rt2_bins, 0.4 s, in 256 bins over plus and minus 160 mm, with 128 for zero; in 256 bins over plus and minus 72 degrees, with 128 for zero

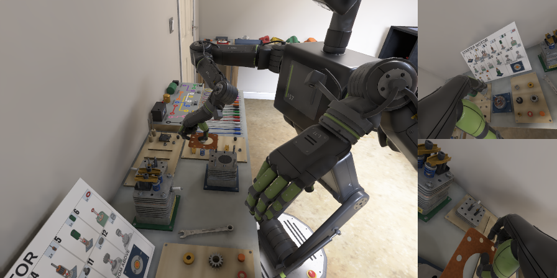R 421 -139 140, -1 -4 -100, 91 -41 1, 16, tips 17 24 107, 17 67 108, 6 44 70, -10 40 61, -21 40 56. L 405 344 339, 0 0 -100, -100 0 0, 96, tips 15 12 123, 21 -106 124, 4 -106 125, -13 -107 122, -28 -104 102. Base. Camera 629 574 652, -29 -77 -56, -94 34 2

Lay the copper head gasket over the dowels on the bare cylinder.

0 91 166 142 127 129 128 252 128 128 128 128 128 128 128 128 128 128 128 128 128 128 128 128 128 128 128 128 128 0 128 128 128 128 128 128 128 128 128 128 128 128 128 128 128 128 128 128
